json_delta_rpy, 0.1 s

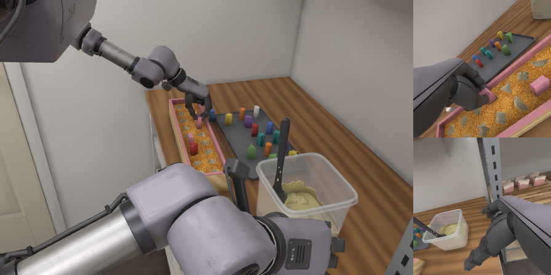R 393 -232 297, 4 73 -68, 99 -12 -7, 96, tips 15 -12 123, 26 105 124, 5 106 125, -16 106 122, -40 102 103. L 274 430 94, 5 0 -100, -99 -9 -5, 7, tips 15 -37 124, 22 -60 125, 5 -58 125, -12 -42 56, -28 -40 52. Base. Camera 255 -588 698, 4 83 -56, 100 -3 3

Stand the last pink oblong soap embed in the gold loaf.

{"left": {"position": {"x": 0.0, "y": 0.6, "z": -2.9}, "grip": 0.00}}
